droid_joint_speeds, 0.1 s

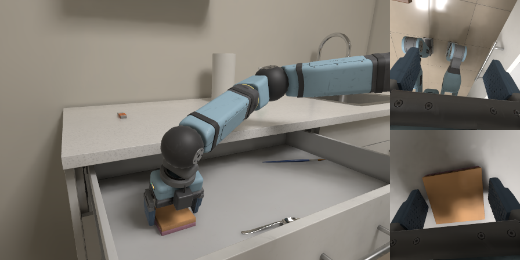R joints 77 54 -91 82 67 -88 -59, 658 -507 29, 0 -34 -94, -100 1 0, 90. L joints 96 5 -89 86 -84 92 -99, 549 -86 225, 0 0 -100, 0 -100 0, 94. Torso joints 187. Camera 827 -63 340, -43 -86 -27, -89 45 0

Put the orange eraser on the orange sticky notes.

[0.12, 0.06, 0.07, 0.10, 0.04, -0.18, -0.03, 0.00, 0.00, 0.01, 0.00, 0.02, 0.00, 0.00, 0.01, 0.00, -0.001]
